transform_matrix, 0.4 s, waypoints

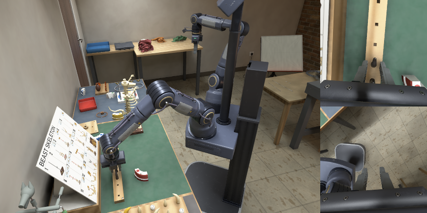R 281 -367 392, 1 0 -100, 17 -99 0, 28. L 384 551 40, 16 -21 -96, -77 -64 1, 28. Base. Camera -185 1118 849, 40 -76 -51, -90 -44 -5
right matrix: 0.985 0.171 0.008 0.281 0.171 -0.985 -0.003 -0.367 0.007 0.005 -1.000 0.392; gripper: 0.028
left matrix: 0.615 -0.772 0.160 0.384 -0.743 -0.635 -0.208 0.551 0.262 0.009 -0.965 0.040; gripper: 0.028
base: 0.000 0.000 0.000

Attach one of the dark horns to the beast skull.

left matrix: 0.615 -0.772 0.159 0.384 -0.743 -0.635 -0.209 0.551 0.262 0.011 -0.965 0.034; gripper: 0.000
